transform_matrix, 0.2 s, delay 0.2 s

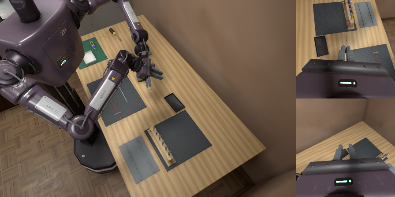R 510 163 1165, 78 27 -57, 33 -94 0, 19. L 423 205 998, 35 -53 -77, -83 -56 0, 5. Base. Camera 700 -441 1905, -23 51 -83, 94 34 -5
right matrix: 0.537 0.331 0.776 0.510 0.191 -0.943 0.271 0.163 0.822 0.002 -0.570 1.165; gripper: 0.019
left matrix: 0.433 -0.831 0.350 0.423 -0.642 -0.556 -0.527 0.205 0.633 0.004 -0.774 0.998; gripper: 0.005
base: 0.000 0.000 0.000

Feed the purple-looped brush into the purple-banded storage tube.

right matrix: 0.538 0.332 0.775 0.511 0.188 -0.943 0.273 0.159 0.822 -0.001 -0.570 1.166
left matrix: 0.433 -0.831 0.350 0.424 -0.644 -0.556 -0.525 0.201 0.631 0.002 -0.776 0.999; gripper: 0.006
base: 0.006 -0.075 0.079
